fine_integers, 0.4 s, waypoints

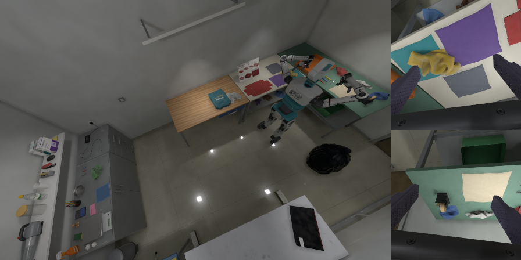R 510 -196 374, 52 -17 -84, 31 95 0, 128. L 372 379 344, 14 35 -93, -94 35 -1, 128. Base. Camera -1507 -615 1852, 7 48 -87, 90 -41 -16
51012,-19568,37447,4026,25357,-1200,12752,37187,37873,34430,-16050,23004,3073,12800,0,0,0

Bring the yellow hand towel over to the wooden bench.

51316,-19585,37259,4037,25401,-1209,12752,37473,37866,34304,-16066,23032,3107,12800,9568,-149,-272
